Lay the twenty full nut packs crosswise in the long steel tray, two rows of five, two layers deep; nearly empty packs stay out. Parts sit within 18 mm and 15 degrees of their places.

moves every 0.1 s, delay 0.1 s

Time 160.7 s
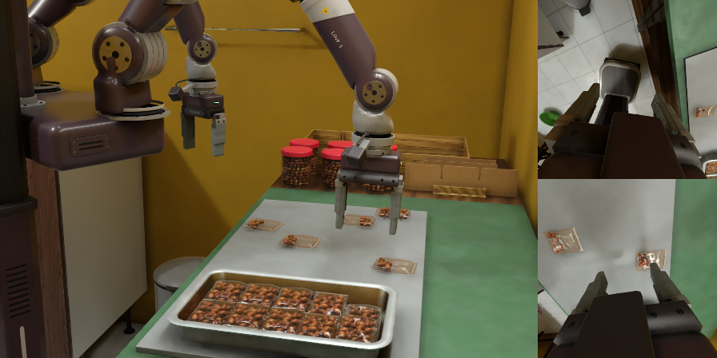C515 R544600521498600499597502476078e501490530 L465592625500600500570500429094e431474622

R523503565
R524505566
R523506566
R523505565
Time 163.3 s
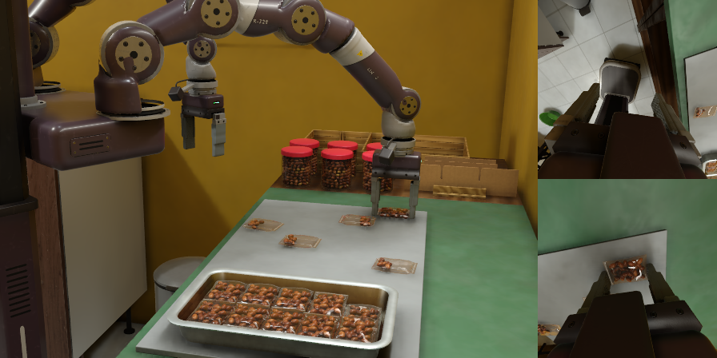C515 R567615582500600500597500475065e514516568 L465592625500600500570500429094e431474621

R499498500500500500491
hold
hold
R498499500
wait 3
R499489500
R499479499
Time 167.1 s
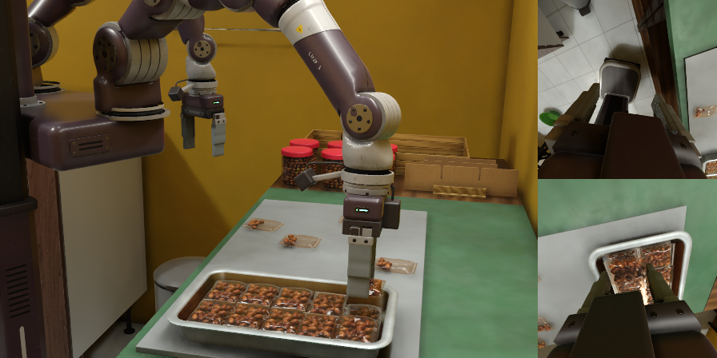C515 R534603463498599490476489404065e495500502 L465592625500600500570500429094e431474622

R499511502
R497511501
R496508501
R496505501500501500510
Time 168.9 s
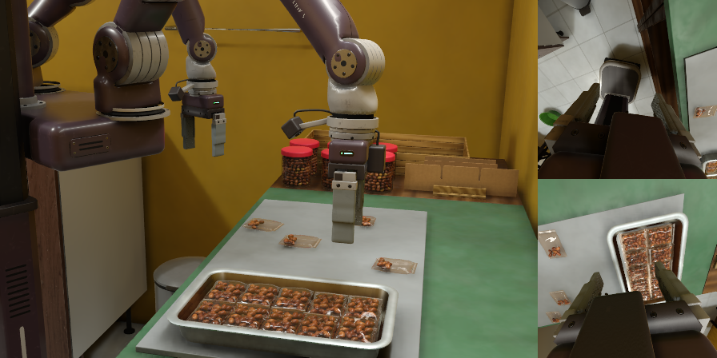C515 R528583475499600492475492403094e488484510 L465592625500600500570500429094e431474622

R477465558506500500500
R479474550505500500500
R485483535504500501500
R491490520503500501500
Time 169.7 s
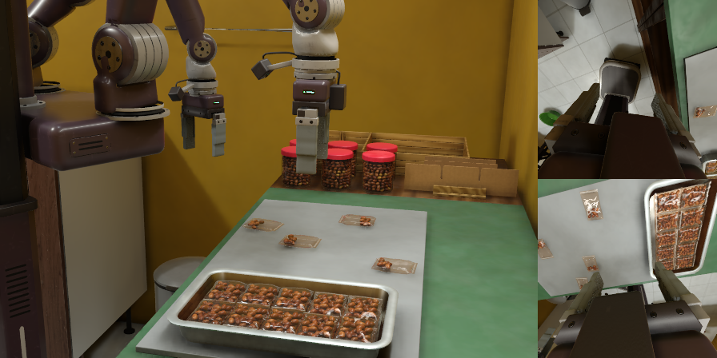C515 R519569501500600499475499403094e474466528 L465592625500600500570500429094e431474622

hold
hold
hold
hold
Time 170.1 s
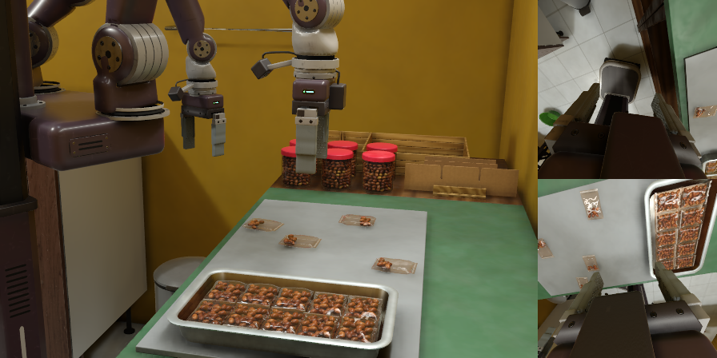C515 R518569501500600500475500403094e474466528 L465592625500600500570500429094e431474622

hold
hold
hold
hold
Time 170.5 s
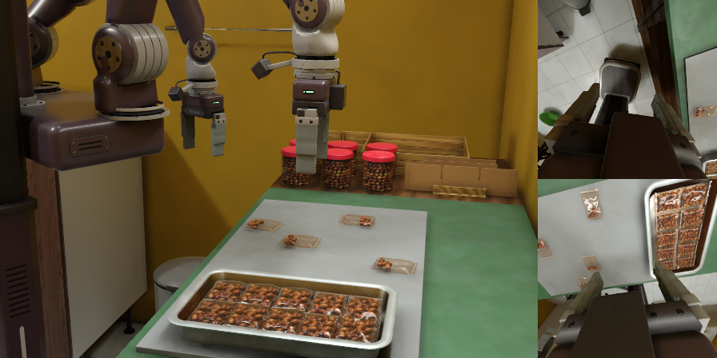C515 R518569501500600500475500403094e474466528 L465592625500600500570500429094e431474622

done
